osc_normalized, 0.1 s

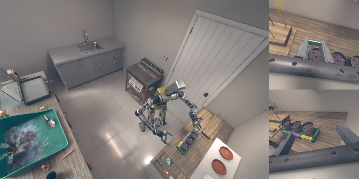R 568 -209 187, 61 75 -26, 77 -64 0, 110. L 555 242 182, 80 31 -51, 36 -93 -1, 29. Base. Camera 805 -892 1475, -62 30 -73, 33 94 11

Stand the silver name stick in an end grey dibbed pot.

[0.000, 0.000, 0.000, 0.000, 0.000, 0.000, -1.00, 0.035, -0.049, -0.047, 0.000, 0.000, 0.000, 0.54, 0.000, 0.000, 0.000]
